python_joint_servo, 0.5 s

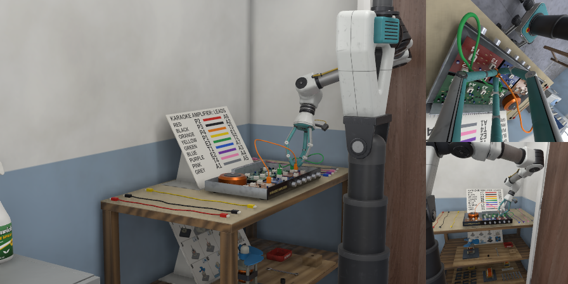R joints 60 78 -81 90 112 -68 -95, 444 -467 912, -3 45 -89, -11 89 45, 6, tips 0 -6 198, 10 5 199, -12 3 199. Torso joints 495. Base. Camera -606 1649 1345, 55 -82 -15, -83 -56 0
arm.servo_j([1.048, 1.362, -1.415, 1.566, 1.958, -1.187, -1.657])
arm.gripper.move(0.006)
arm.move_thumb(0.000, -0.006, 0.198)
arm.move_index(0.010, 0.005, 0.199)
arm.move_middle(-0.012, 0.003, 0.199)
torso.move(0.495)
base.move(0.000, 0.000, 0.000)

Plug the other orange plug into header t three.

arm.servo_j([1.034, 1.352, -1.417, 1.543, 1.972, -1.175, -1.634])
arm.gripper.move(0.000)
arm.move_thumb(0.000, -0.001, 0.196)
arm.move_index(-0.004, -0.003, 0.194)
arm.move_middle(0.002, -0.001, 0.194)
